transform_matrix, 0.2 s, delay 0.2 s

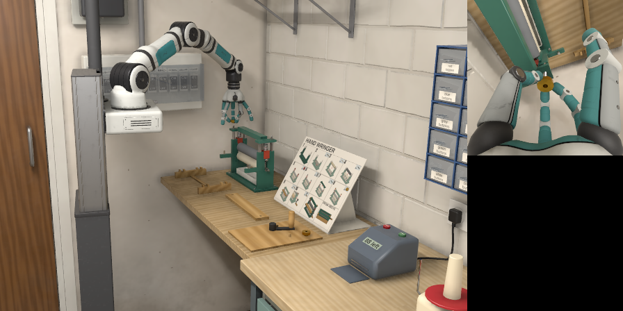R 576 467 1115, 0 -2 -100, -43 90 -1, 25, tips 0 -20 146, 89 -29 145, 12 16 146, -12 16 146, -89 -29 145. Base. Camera -76 -2045 1598, 24 94 -25, 97 -25 1
matrix: -0.903 -0.429 -0.004 0.576 -0.429 0.903 -0.016 0.467 0.010 -0.013 -1.000 1.115; gripper: 0.025; thumb: 0.000 -0.020 0.146; index: 0.089 -0.029 0.145; middle: 0.012 0.016 0.146; ring: -0.012 0.016 0.146; little: -0.089 -0.029 0.145
base: 0.000 0.000 0.000

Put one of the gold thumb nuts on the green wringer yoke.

matrix: -0.904 -0.428 0.000 0.576 -0.428 0.904 -0.011 0.467 0.005 -0.010 -1.000 1.110; gripper: 0.009; thumb: 0.000 -0.009 0.141; index: 0.089 -0.028 0.145; middle: 0.008 0.008 0.141; ring: -0.008 0.009 0.143
